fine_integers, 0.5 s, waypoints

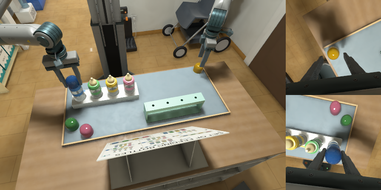R 526 -149 159, 0 0 -100, 13 -99 0, 56. L 370 555 95, 0 0 -100, 97 -22 0, 76. Base. Camera 1077 115 764, -59 8 -80, 12 99 1
52586,-14855,15950,31347,1981,-10,5584,37020,55491,9467,-24565,-19573,11,7615,0,0,0

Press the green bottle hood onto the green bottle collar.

52491,-14855,15578,31344,1986,14,7184,37006,55490,9455,-24565,-19574,8,7616,-1,-4,1
